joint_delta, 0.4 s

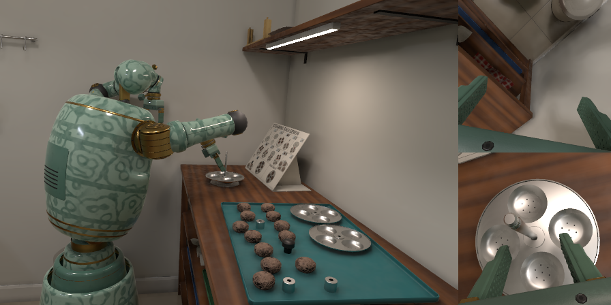R joints 118 16 -105 100 -143 111 82, 582 -90 78, 41 -29 -86, -58 -82 0, 59. L joints 144 57 -99 114 164 -128 104, 445 262 241, 0 0 -100, 0 100 0, 110. Torso joints 183. Base. Camera -511 -1144 450, 72 67 -19, 69 -72 6

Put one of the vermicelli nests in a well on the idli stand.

R540591517636533582570507 B500500500
